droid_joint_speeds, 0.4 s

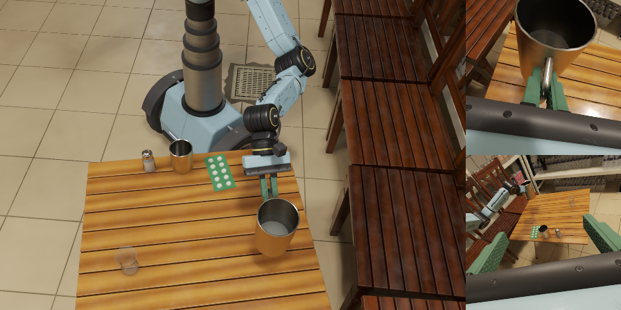R joints 51 22 -11 122 -90 86 -1, 397 -63 1138, 18 93 -32, 97 -22 -10, 110. L joints -5 49 30 87 17 -66 -141, 372 756 822, 38 64 -67, 85 -52 -1, 10. Torso joints 206. Camera 841 1124 1734, -42 -46 -78, -76 65 2

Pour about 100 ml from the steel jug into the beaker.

[0.00, 0.00, 0.00, 0.01, 0.00, 0.00, 0.01, 0.00, 0.00, -0.01, 0.00, 0.00, 0.00, 0.00, -0.01, 1.00, 0.093]
